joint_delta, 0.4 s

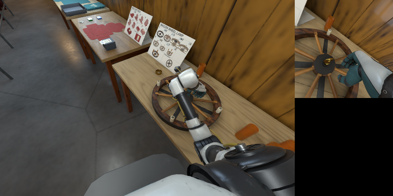R joints 13 22 102 -16 -106 72, 417 -444 941, 0 0 -100, 15 -99 0, 32, tips 15 23 124, 21 70 125, 4 70 125, -12 71 121, -28 73 109. Torso joints 407. Base. Camera 67 -30 1503, 58 -21 -78, -34 -94 0

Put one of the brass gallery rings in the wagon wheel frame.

R491506516509494504501t500500500i500500500m500501500r500500500l500500500 B472502483
